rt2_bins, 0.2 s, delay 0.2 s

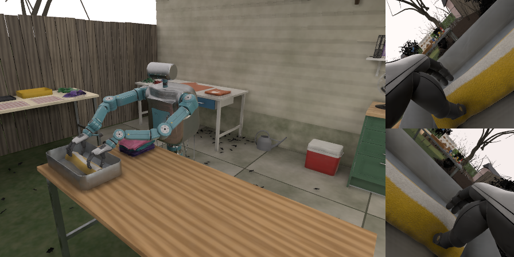R 758 -144 859, 31 1 -95, 95 2 31, 57, tips 15 11 124, 21 82 125, 4 83 125. L 760 86 859, 32 -1 -95, -95 5 -32, 55, tips 15 -12 124, 21 -82 125, 4 -82 125. Base. Camera 1412 1334 1576, -73 -59 -34, -63 77 2

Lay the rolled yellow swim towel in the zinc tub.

0 128 128 133 128 130 128 74 128 126 128 128 130 128 128 130 128 127 128 133 128 130 128 76 128 130 128 128 126 128 128 126 128 128 128 128
